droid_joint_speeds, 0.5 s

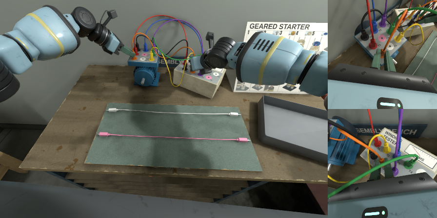R joints 115 20 -105 68 69 -39 40, 735 -82 971, 65 27 -71, 39 -92 1, 11. L joints 114 29 -95 47 126 -54 -48, 741 205 1024, 40 -58 -71, -82 -58 1, 11. Torso joints 441. Base. Camera 167 6 1348, 63 6 -77, 9 -100 0

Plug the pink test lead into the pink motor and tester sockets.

[0.05, 0.03, -0.05, 0.07, -0.02, 0.01, 0.07, 0.76, 0.02, 0.05, 0.00, 0.11, -0.03, 0.04, 0.05, 0.76, 0.003, 0.000, 0.000, 0.000]
